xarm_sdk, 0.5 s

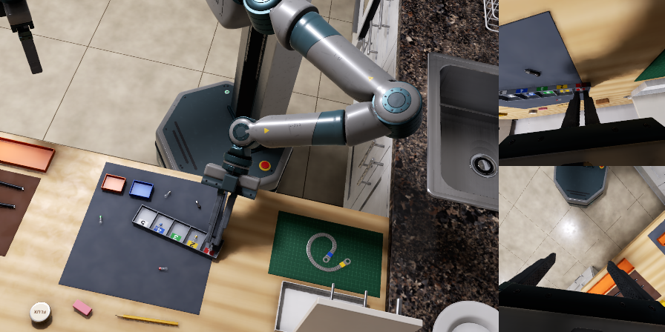R 642 109 173, 0 0 -100, 0 100 0, 128. L 379 680 31, 52 61 -60, -77 64 0, 10. Camera 635 1122 1188, -30 -44 -85, -91 40 12
right.set_servo_cartesian([641.8, 109.4, 172.7, -179.9, -0.1, 180.0])
right.set_gripper_position(850)
left.set_servo_cartesian([378.6, 680.4, 31.1, -179.5, 53.2, -129.6])
left.set_gripper_position(63)

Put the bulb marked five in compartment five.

right.set_servo_cartesian([641.8, 109.5, 172.8, -179.9, -0.1, 180.0])
left.set_servo_cartesian([378.2, 680.3, 19.9, -179.6, 53.1, -129.6])
left.set_gripper_position(65)
